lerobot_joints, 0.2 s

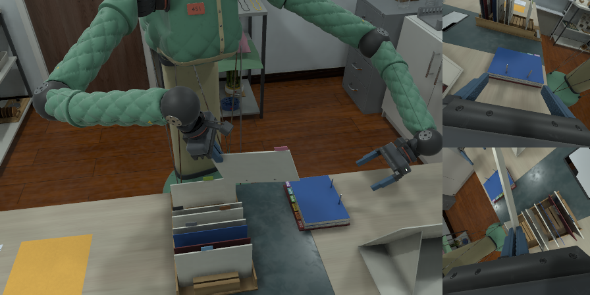R joints 65 45 -55 92 95 -93 -12, 838 -232 367, -8 43 -90, 81 -50 -31, 3. L joints 58 44 -71 67 129 -79 82, 857 282 127, -23 -81 -54, -96 27 0, 110. Torso joints 779. Base. Camera 1575 -504 1012, -74 28 -62, 38 92 -3
{"right_j1.pos": 65.2, "right_j2.pos": 44.5, "right_j3.pos": -54.8, "right_j4.pos": 92.1, "right_j5.pos": 94.7, "right_j6.pos": -93.3, "right_j7.pos": -12.0, "right_grip.pos": 3, "left_j1.pos": 57.8, "left_j2.pos": 43.8, "left_j3.pos": -70.6, "left_j4.pos": 66.6, "left_j5.pos": 128.9, "left_j6.pos": -78.6, "left_j7.pos": 82.2, "left_grip.pos": 100, "t1.pos": 779.1, "forward.pos": 0.0, "left.pos": 0.0, "turn_left.pos": 0.0}

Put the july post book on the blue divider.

{"right_j1.pos": 61.0, "right_j2.pos": 44.8, "right_j3.pos": -52.4, "right_j4.pos": 95.4, "right_j5.pos": 98.5, "right_j6.pos": -87.5, "right_j7.pos": -3.7, "right_grip.pos": 0, "left_j1.pos": 57.9, "left_j2.pos": 43.8, "left_j3.pos": -70.6, "left_j4.pos": 66.6, "left_j5.pos": 128.9, "left_j6.pos": -78.6, "left_j7.pos": 82.2, "left_grip.pos": 100, "t1.pos": 778.6, "forward.pos": 0.0, "left.pos": 0.1, "turn_left.pos": 0.0}
